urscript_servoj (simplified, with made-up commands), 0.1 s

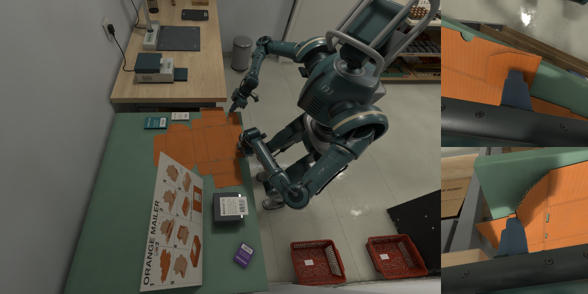R joints 58 57 -81 127 43 -74 68, 413 -192 51, 40 6 -91, -10 99 2, 0. L joints 58 36 -80 111 65 -77 78, 384 68 19, 2 -22 -97, -11 97 -23, 0. Torso joints 394. Base. Camera 595 600 901, -9 -54 -84, -99 9 5
right: servoj([1.0096, 0.9924, -1.4217, 2.2108, 0.7563, -1.2969, 1.1803])
right: rq_move(255)
left: servoj([1.0069, 0.6300, -1.4010, 1.9313, 1.1389, -1.3439, 1.3678])
left: rq_move(255)
set_torso([0.394])
set_base([0.000, 0.000, 0.0000])

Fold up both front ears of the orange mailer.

right: servoj([0.9972, 0.9376, -1.3994, 2.2186, 0.7931, -1.2420, 1.2303])
left: servoj([0.9985, 0.6272, -1.4022, 1.9224, 1.1376, -1.3262, 1.3610])
left: rq_move(252)
set_torso([0.392])
set_base([0.000, 0.000, 0.0004])
